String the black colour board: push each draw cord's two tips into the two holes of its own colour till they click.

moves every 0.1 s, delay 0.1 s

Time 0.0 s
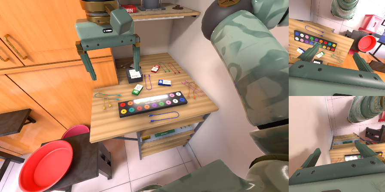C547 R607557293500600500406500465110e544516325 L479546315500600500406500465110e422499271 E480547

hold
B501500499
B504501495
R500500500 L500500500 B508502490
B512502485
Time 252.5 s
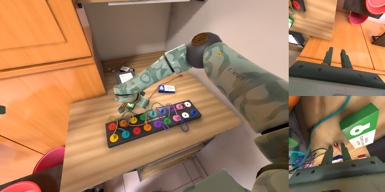C547 R500620349537582544423500564026e539534325 L405557289482587547406500465026e367532213 E480547

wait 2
R500493499498500502500
R500488499495500504500
R500489499491500507500
R500494499487500510500
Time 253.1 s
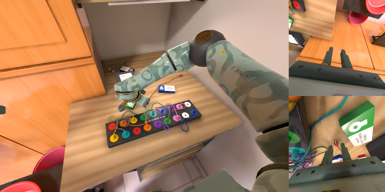C547 R500617348534585540423500564026e544532325 L405557289482587547406500465026e367532213 E480547

R501496499483500514500
R501496500480500517500
R501495500479499519500
R501495500478499519500
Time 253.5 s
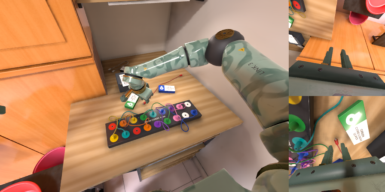C547 R499615348515598517423501564026e560535327 L405557289482587547406500465026e367532213 E480547

R501495500477500519500
R501495500477500519500
R501495500477500519500
R501496499477500519500
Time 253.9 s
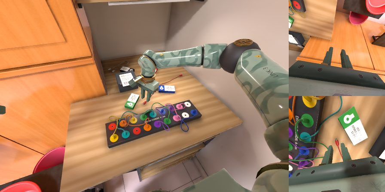C547 R500613349487598483423500563026e570542326 L405557289482587547406500465026e367532213 E480547

R500496498477500519500
R500496498478499519500
R500496499480499517500
R499497498482500514500
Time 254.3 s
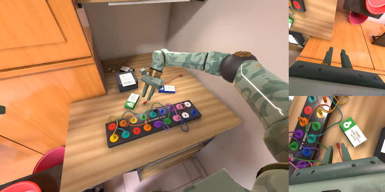C547 R500611348462580453422500563026e571550325 L405557288482587547406500465026e367532213 E480547

R498500497486500511500
R498503496490499508500
R499508497495499504500
R500511498
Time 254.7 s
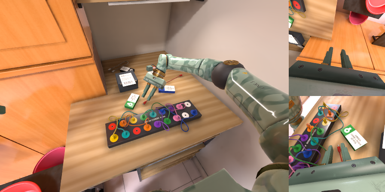C547 R499611348452563439422500563026e566556325 L405557288482587547406500465026e367532213 E480547

R500508499
hold
hold
hold
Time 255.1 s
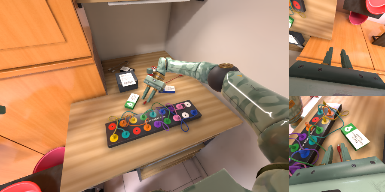C547 R499614347452563439422501562026e565557324 L405557289482587547406500465026e367532213 E480547

hold
R499504500
R498509501500501501500
R498511501
R499510500
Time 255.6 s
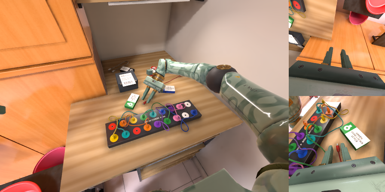C547 R498617348451562439422500563026e563559324 L405557289482587547406500465026e367532213 E480547

R500508500
R500506499
R500503499
hold
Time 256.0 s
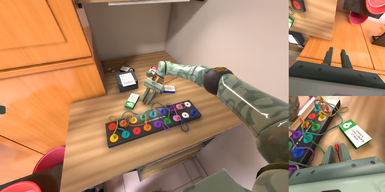C547 R498619348450562439423500563025e562560324 L405557289482587547406500465026e367532214 E480547

hold
R500503499501500499474
hold
R499503500501500500500
hold
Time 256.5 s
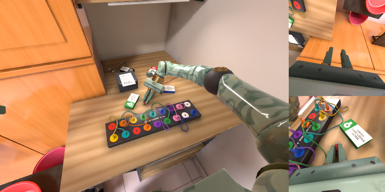C547 R498619348451563440422500563011e562560324 L405557289482586547406500465026e367533214 E480547

hold
hold
R498493498502499499500
R495484496505497497500
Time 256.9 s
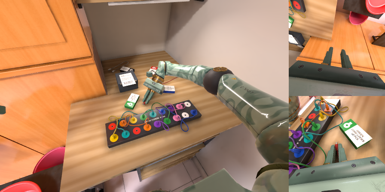C547 R498619348452564440422500563011e563559324 L405557288482587547406500465026e367532213 E480547

R491478491509493494500
R487479485512490491500
R480481480516487489500
R476483477520485489500
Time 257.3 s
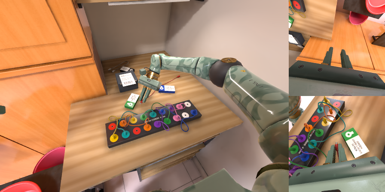C547 R493610342468578447414500551011e564550326 L405557289482587547406500465026e367532213 E480547

R473484474522483489500
R473485473523483490500
R471487471525483491500
R471489471525483492500
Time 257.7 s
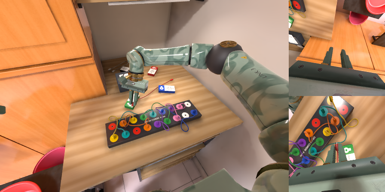C547 R481605330491596473404499528011e555538327 L405557289482587547406500465026e367532213 E480547

R472489471525483494500
R472489471525483496500
R472489470525483498500
R472489470526483499500
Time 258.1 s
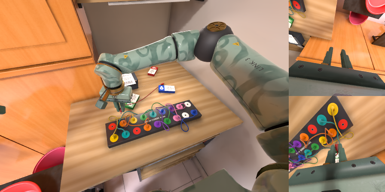C547 R470601318500600509400500503011e539526323 L405557289482587547406500465026e367532213 E480547

R473489469526483501500
R476490471525483502500
R489497481524484504500
R503506494521485505500
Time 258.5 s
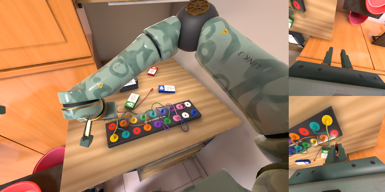C547 R461598307491589544402500479011e523517315 L405557289482587547406500465026e367532214 E480547

R507516500517488504500
R505522501513491503500
R501521500507495502500
R501516499503498501500
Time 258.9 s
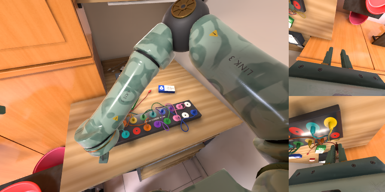C547 R463606307479578558406500466011e518518313 L405557289482587547406500465026e367532213 E480547

R501508500
R501502500
hold
hold
hold
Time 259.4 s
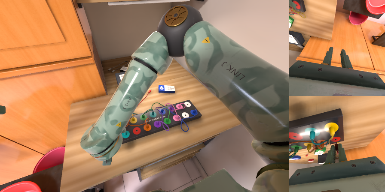C547 R463608307479578559406500466011e517519313 L405557289482587547406500465026e367532213 E480547

hold
R500504501501500499500
R500508502502500498500
R500507501
R500504501
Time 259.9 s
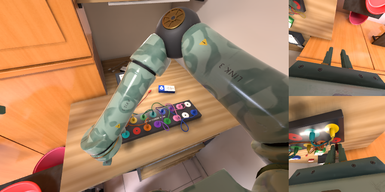C547 R463610308480577560406502466011e515521312 L405557289482587547406500465026e367532213 E480547

R501503500
R501504500
R500505499499500499500
R500506500
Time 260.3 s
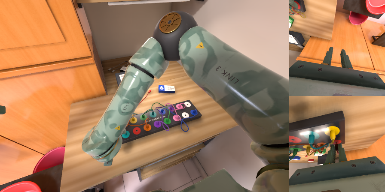C547 R463612308480577560406503466011e515522312 L405557289482587547406500465026e367532213 E480547

R501507500499499499500
R501508500
R501509500498500499500
R501509500
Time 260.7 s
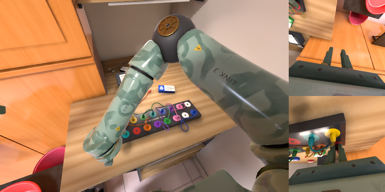C547 R463614308480578560406503465011e514523312 L405557289482587547406500465026e367533214 E480547

hold
hold
R501505500499500499500
R500502500
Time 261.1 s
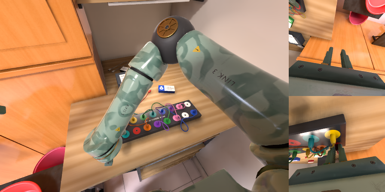C547 R463614308480578560406503466011e514523312 L405557289482587547406500465026e367533214 E480547

R500500499500500500500
R500498499
hold
hold
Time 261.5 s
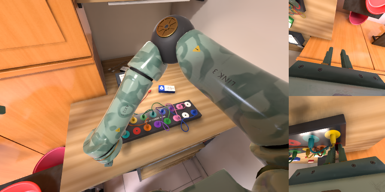C547 R463613308481578560406503466011e514523312 L405557288482587547406500465026e367532213 E480547

hold
hold
hold
R500498499500500501511
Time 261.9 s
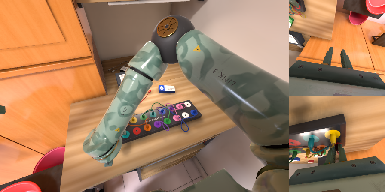C547 R463614308481578560406503466011e514523312 L405557288482587547406500465026e367532213 E480547

hold
hold
hold
R502493496501500500504
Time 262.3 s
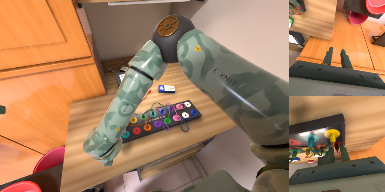C547 R463613308480578560406502466022e514523312 L405557289482587547406500465026e367532213 E480547

R504481490
R502467492e508480499
R498457504e517475502
R494455517
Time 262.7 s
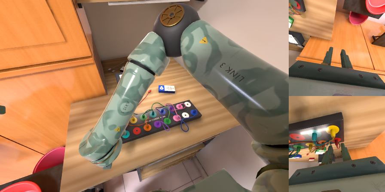C547 R463603305480577561406503465026e518514312 L405557288482587547406500465026e367532214 E480547

R491459525
R490466527
R491472525
R494481517
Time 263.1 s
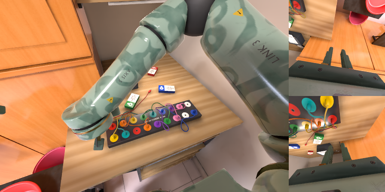C547 R459587316480577560406503465026e526507312 L405557289482587547406500465026e367532213 E480547

R498491508
R500497502
hold
hold
R500500499
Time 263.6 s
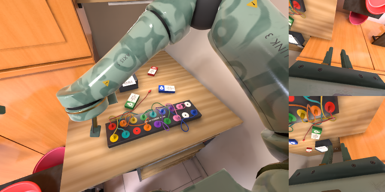C547 R458584319480577560406503465026e527506312 L405557288482587547406500465026e367532213 E480547

R500502497498500500500
R499504493495501502500
R498507488491502503500e503505504
R496510482487503505500e505507506
R495512476483504506500e506509507
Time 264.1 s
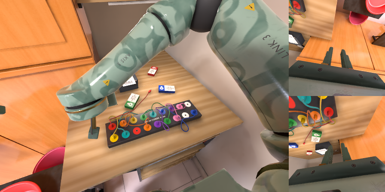C547 R458586315479582553406497467026e528508314 L405557289482587547406500465026e367532213 E480547

R494512470479505507500e508512509
R492511464475506509500e508516510
R490507459471508511500e512519512
R489503454467510511500e512522512
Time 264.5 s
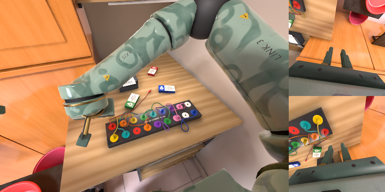C547 R455591302472592527405477480026e531514318 L405557288482587547406500465026e367532213 E480547

R487496451463512512500e514524512
R484487450459514513500e516526512
R482476452456516513500e518529512
R481464456452519513500e520532511
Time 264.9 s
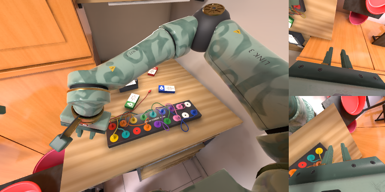C547 R449587282458589483410460516026e537525323 L405557289482587547406500465026e367533213 E480547

R480452465449521513500e523534510
R480441478446523512500e523536508
R481432494441525511500e525539506
R485428515439525511500e527539503
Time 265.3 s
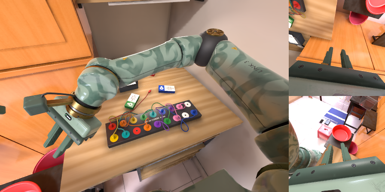C547 R441566269433551446429480568026e546538326 L405557288482587547406500465026e367532213 E480547

R490427536437527510500e529540500
R497432556436527509500e529539498
R505440573434527509500
R514455585435526509500
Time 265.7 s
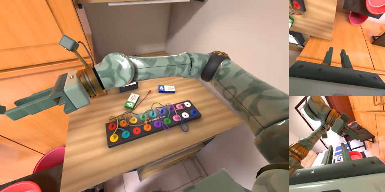C547 R437537287410494457459546579026e558553326 L405557288482587547406500465026e367533213 E480547

R523470592435526509500
R531487593436525509500e527530489
R538505588439525508500e525528488
R542522578442524507500e523524488
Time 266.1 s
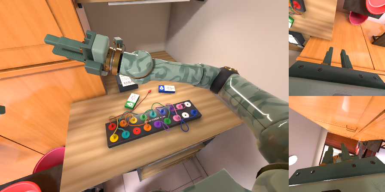C547 R447527325406469512472594521026e570564322 L405557288482587547406500465026e367532213 E480547

R545535566444523505500e522519488
R547545553447522503500e521516488
R550554541449522502500e521513488
R553559529451523501500e521511488
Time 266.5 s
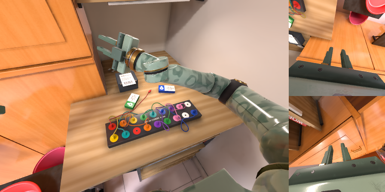C547 R466543351419495558464583457026e580570317 L405557288482587547406500465026e367532213 E480547

R555558518454522499500e520509488
R557556509457522498500e521507487
R558551501460521498500e521505487
R558545494463521498500e521503487
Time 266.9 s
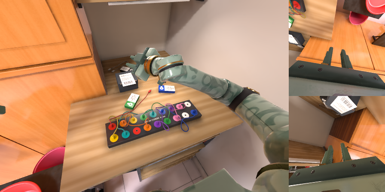C547 R488567358440539569446544428026e589574311 L405557289482587547406500465026e367533213 E480547

R556538489467520498500e520501488
R555532485470520497500e520499488
R553525482473519496500e519498489
R549519481476517496500e517497489
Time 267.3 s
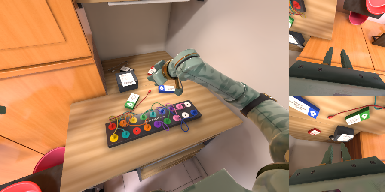C547 R512582354460571558427513433026e598574306 L405557289482587547406500465026e367533213 E480547

R545514480479516496500e516497490
R542510480481514496500e515496490
R538507481484512495500e514495491
R534504483487511495500e512494492
